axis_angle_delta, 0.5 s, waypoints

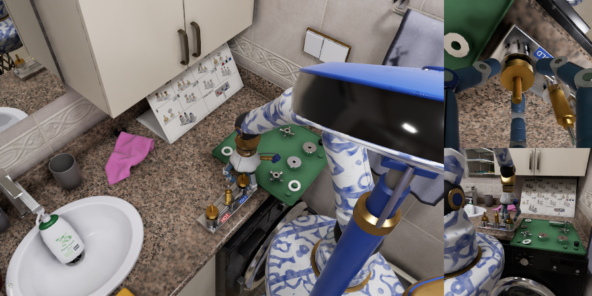R 394 171 67, 0 0 -100, -67 74 0, 46, tips 0 -31 146, 27 15 146, -27 16 146. Base. Camera -260 428 1071, 61 -17 -77, -26 -97 1

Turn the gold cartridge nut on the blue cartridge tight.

position: 0.0 -0.1 0.1; rotation: 0.00 0.00 1.00 42.9; gripper: 3.4; thumb: 0.0 0.6 0.0; index: -0.5 -0.3 0.0; middle: 0.6 -0.3 0.0
base: 0.0 0.0 0.0
